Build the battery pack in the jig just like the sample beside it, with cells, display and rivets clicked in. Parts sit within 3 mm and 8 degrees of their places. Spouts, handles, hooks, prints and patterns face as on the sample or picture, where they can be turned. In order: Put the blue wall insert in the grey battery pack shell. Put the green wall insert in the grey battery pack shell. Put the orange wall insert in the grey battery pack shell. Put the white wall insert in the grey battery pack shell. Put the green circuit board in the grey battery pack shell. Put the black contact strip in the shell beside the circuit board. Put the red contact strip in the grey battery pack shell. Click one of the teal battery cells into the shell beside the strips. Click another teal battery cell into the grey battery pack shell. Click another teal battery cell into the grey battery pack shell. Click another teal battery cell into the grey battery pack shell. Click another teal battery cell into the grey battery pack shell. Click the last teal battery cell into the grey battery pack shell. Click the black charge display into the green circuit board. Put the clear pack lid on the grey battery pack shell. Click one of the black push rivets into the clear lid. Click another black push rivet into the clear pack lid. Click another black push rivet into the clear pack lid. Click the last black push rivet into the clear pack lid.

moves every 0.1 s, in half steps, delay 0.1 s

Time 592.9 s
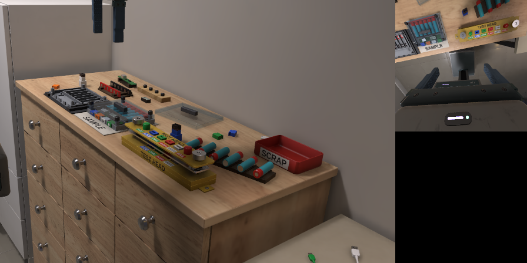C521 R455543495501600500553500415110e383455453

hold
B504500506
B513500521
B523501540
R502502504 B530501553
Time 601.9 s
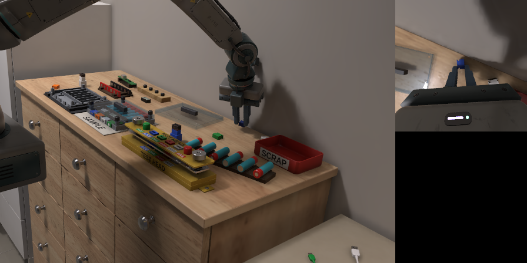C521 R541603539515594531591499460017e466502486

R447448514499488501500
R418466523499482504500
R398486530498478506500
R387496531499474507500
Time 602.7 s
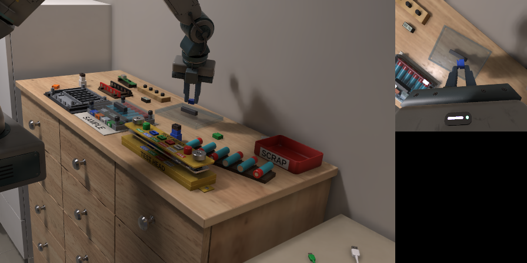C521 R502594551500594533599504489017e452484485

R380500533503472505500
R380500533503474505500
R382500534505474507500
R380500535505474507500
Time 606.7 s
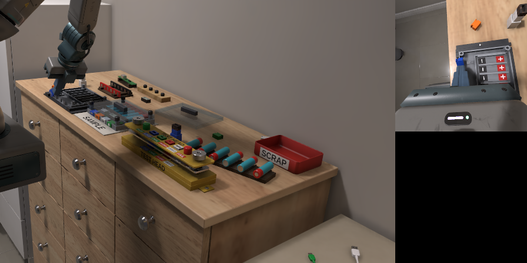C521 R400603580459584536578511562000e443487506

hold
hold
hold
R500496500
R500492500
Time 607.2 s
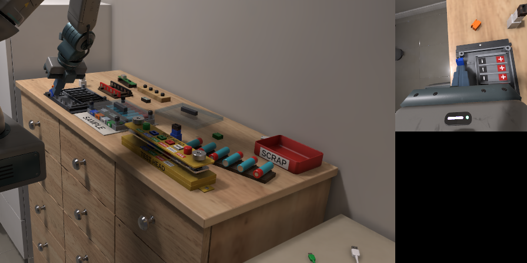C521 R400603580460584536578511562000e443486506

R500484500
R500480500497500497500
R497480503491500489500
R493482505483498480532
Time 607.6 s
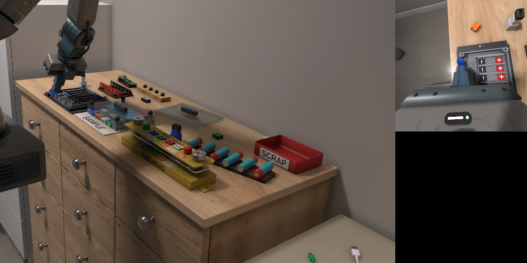C521 R400600580460585535578511562000e440484505

R491486508477498472500e380456535
R494488510472498465500e372470542
R495494512469498462500e378486544
R494498510469498462500e396502544
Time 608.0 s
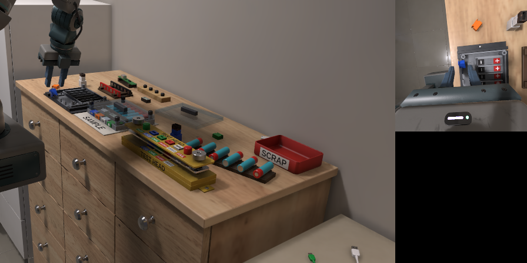C521 R398597581477595520579506561032e417475512

R496500507477498469500e426508536
R499500504485498478500
R501500501491500489500
hold
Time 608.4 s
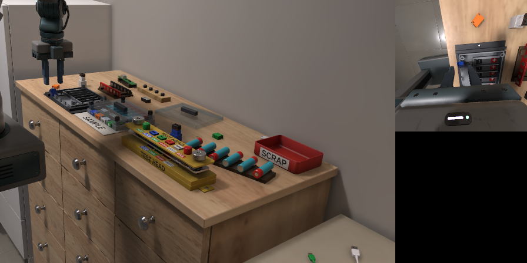C521 R397597583498600503578500562032e400476520

hold
hold
hold
hold
hold
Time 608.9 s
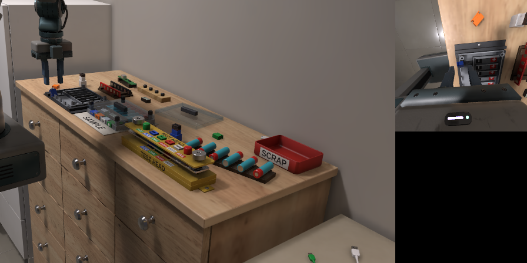C521 R397597583500600501579500562032e400477520

R500502497503498503494
R500504497507498507500
R503506497516498515500
R503508497524496521500
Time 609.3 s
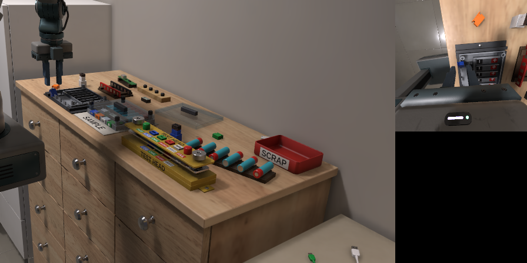C521 R397598583496600505578500563026e401476519

R504510496530496527500
R505510494533496526500
R505510494533494526500
R502508494531494525500
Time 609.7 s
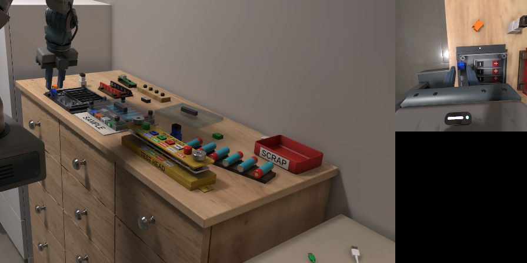C521 R398600582478594526576499565026e416476513

R503506497525498520500
R500506500516498515500
R495510503509498508500
R495514506
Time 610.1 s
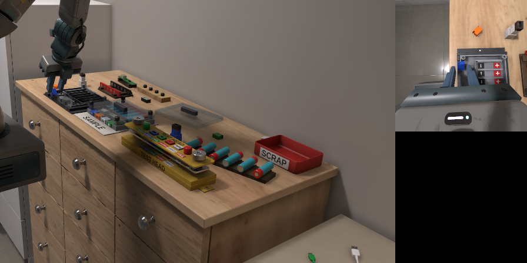C521 R398602581466585540574498567026e437483507

R495512506
R496510504
hold
hold
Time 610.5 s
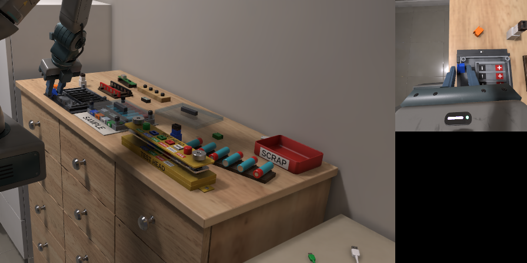C521 R397604583465584541574498567026e440486509

hold
R500500500500500500474
hold
hold
hold
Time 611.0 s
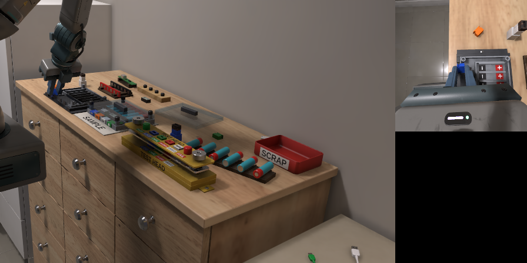C521 R397604583465584541574498567017e440486509

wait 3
R500496500
R499492501
R499488501
R499484501
R500484500493500496500
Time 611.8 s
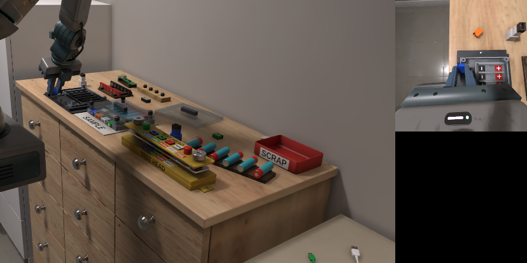C521 R397603583466585541574498567017e439485508

R501484499483500493500
R501488501466502484500e404464530
R503492503453502474500e387474546
R504494504447502469500e391494556
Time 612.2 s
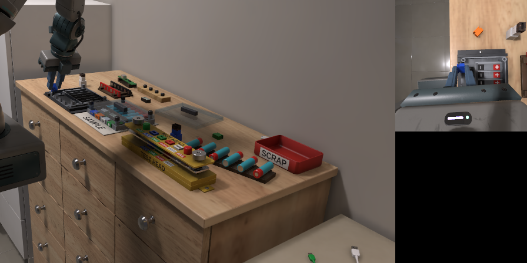C521 R397600583471591529575503567017e427479511

R507494501446502468500
R508496500457502473500
R506498500475502483500
R503500497488502492500
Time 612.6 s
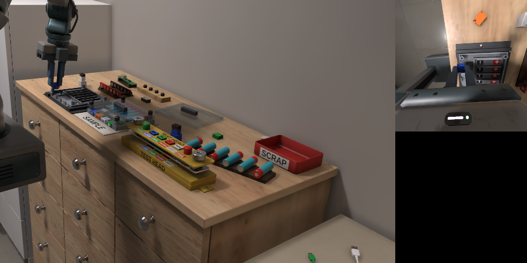C521 R398598583491599494577511563017e409480522

R501500499
hold
hold
hold
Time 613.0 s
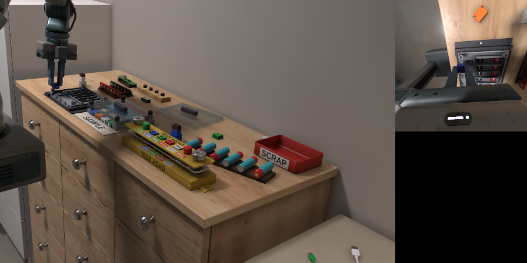C521 R399598583494599489578512562017e407482524

hold
hold
R500502500
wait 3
R499506499
R500512500
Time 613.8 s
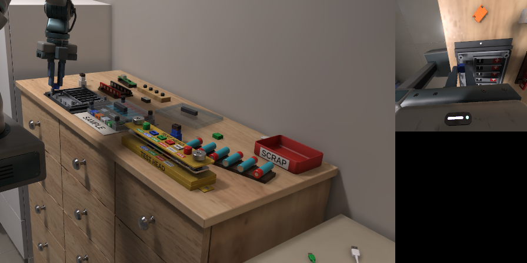C521 R398599583494599489578512562017e407482524

R500516500
R500518500
R500514500
R500508500
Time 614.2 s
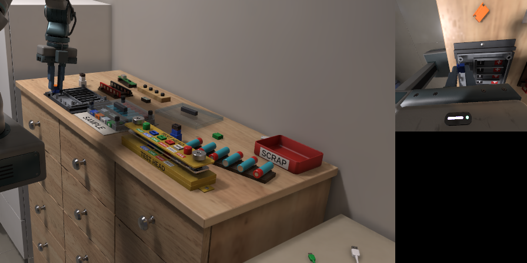C521 R398602583494599489578512562017e407483526

R497504497
R494506495
R491506492
R493502493
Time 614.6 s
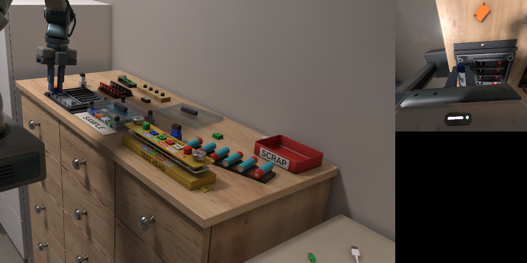C521 R398603583494599489578511562017e407484526

R495500493499498501500
R498500493
R502500491
R502502491
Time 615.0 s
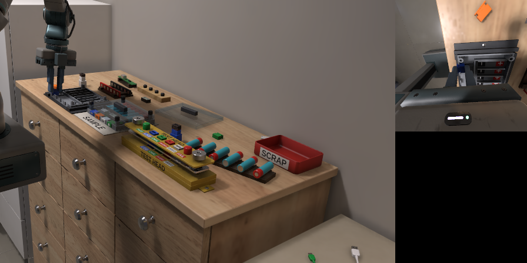C521 R398603583494599490577511562017e407483526

hold
R500504494499500499500
R500506494495502490500
R498508496490502481500
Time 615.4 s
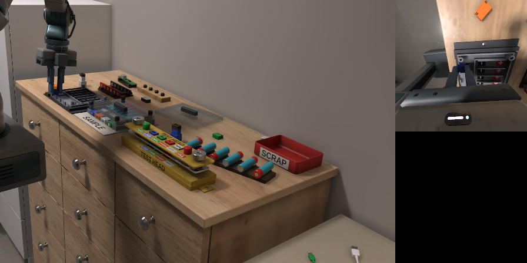C521 R398603582495599490577511562017e407483526

R497508500486498471500
R497508503485498468500
R497508503492498479500
R499506501
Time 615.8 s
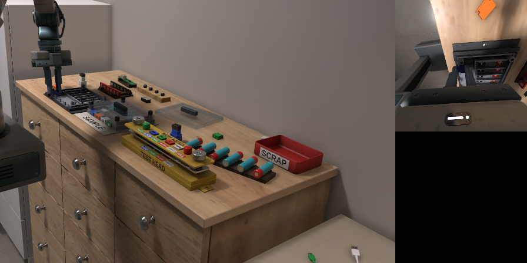C521 R398605583513597481578501562017e397486531

hold
hold
hold
R500502500500500500510
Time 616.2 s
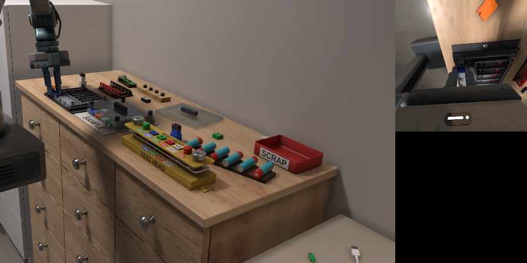C521 R398606583516597480578499562017e395487532

R499502499500500500505
hold
R504500498
R507496493
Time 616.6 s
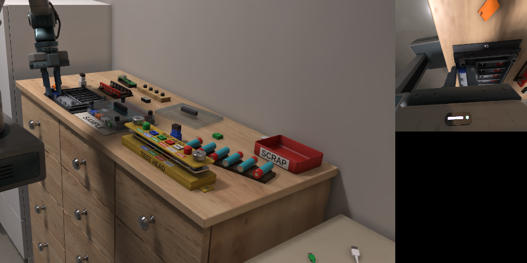C521 R397606583516597480578500562022e395487532

R511488488
R511480488
R508464491500502500500
R508450494501504499510
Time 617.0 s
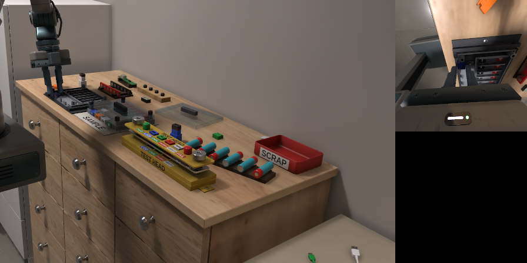C521 R399604581516597480578499562022e396485530

R522458487504516498500
R543472479507530495500
R570488469511548494500
R591496458512562492500
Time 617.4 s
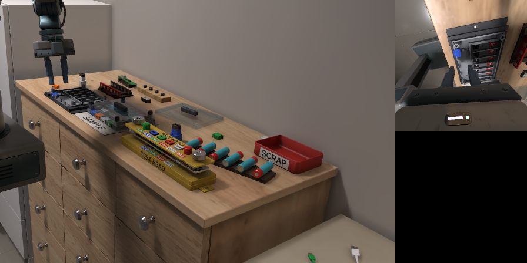C521 R404595578516597481585496552032e397479524

R603500450515572492500
R607500448516576491500
R609500450514576491500
R609500450512576492500
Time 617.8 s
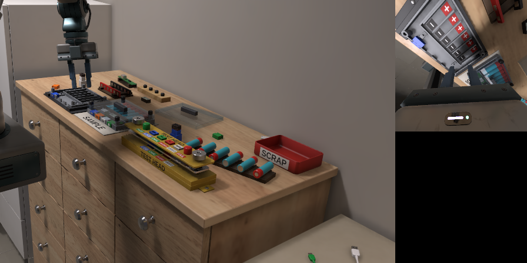C521 R426595568513598485599487503032e402475517

R610500448514578494500
R609500447514578494500
R607498448514576494500
R609500450511576494500
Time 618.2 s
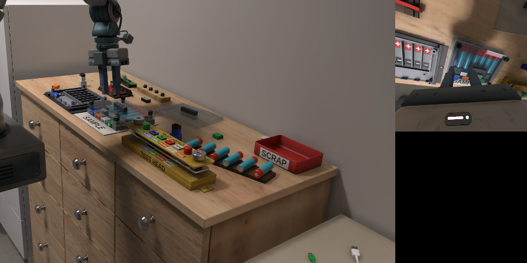C521 R449595556510599488583485446032e410473512

R609500450510578495500
R609500450511578497500
R607504448511578497500
R609506447510578498500
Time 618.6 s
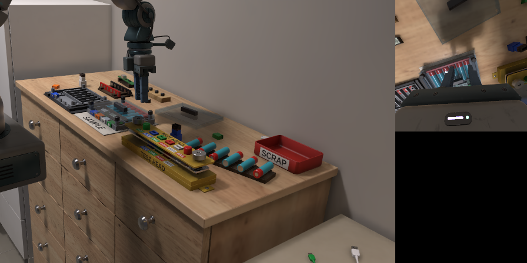C521 R473595545507599492538490408032e419475510

R610508448510578498500
R610510448508576500500
R607512448507576501500
R605512451507576501500
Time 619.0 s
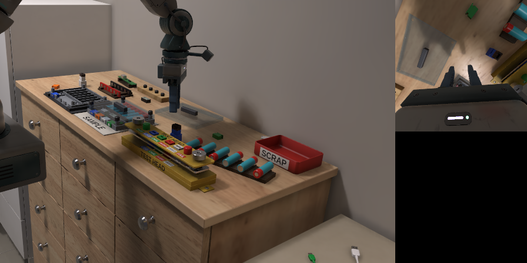C521 R497596533504600496480497402032e432481510

R598512453506572500500
R588510458504564501500
R568510469504548501500
R548508476503534500500
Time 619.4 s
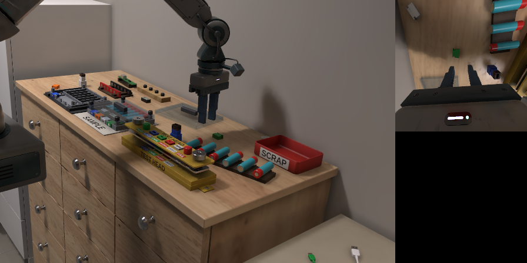C521 R518599522501600499432500426032e445491509

R528504487501520499500
R512502495501510499500
hold
R501500499500500500500
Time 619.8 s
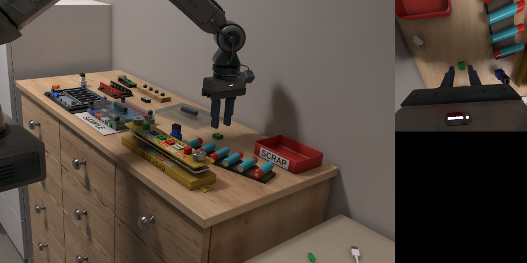C521 R525600519501600500420501440032e450495509

hold
hold
R500508500
R499518499
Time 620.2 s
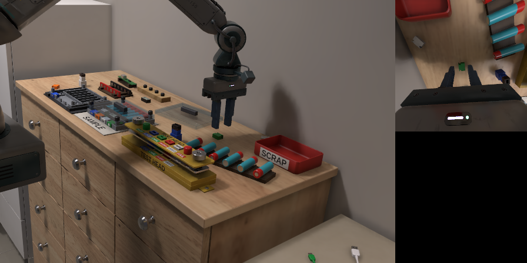C521 R525600519501600500420501440032e450495509

R499528499
R499534499
R501526499
R500516500
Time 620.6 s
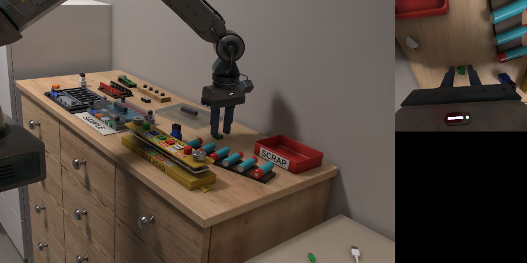C521 R525607519501600500420501440032e452498509

hold
R499500501500498500468
hold
R500500500500500500500
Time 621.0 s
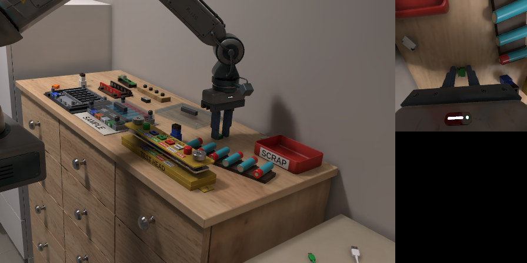C521 R525608519501600500421501439017e452499509

hold
R500498500
R500490500
R499476499
R490454502500492500500
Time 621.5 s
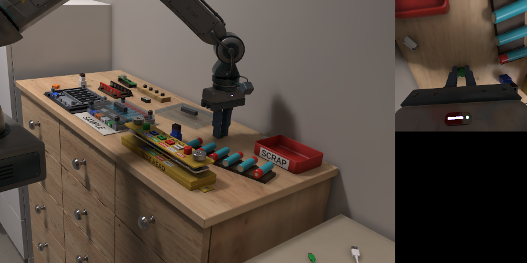C521 R525606519501600500420501439017e452499509

R476438508497482500500
R454444518497464500500
R431464527496444502500
R413484535493428502500
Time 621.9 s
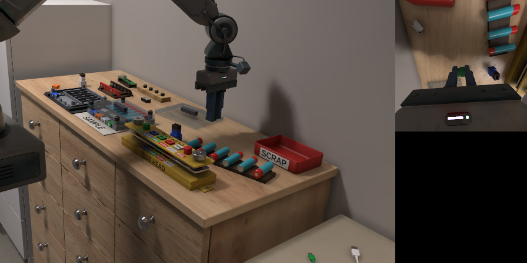C521 R518595521501600499434500425017e446490508

R400496540493420502500
R395500543492416503500
R396500542493416505500
R396500542492416506500
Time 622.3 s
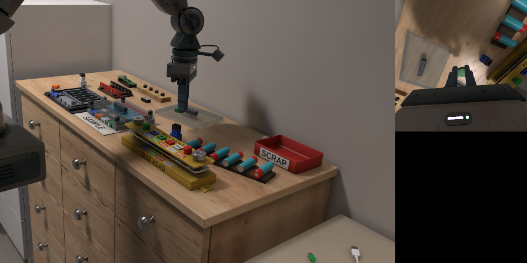C521 R496594531502600494489494401017e434481508

R395500540492416506500
R395500540493418507500
R396500542492418509500
R396498542491416510500
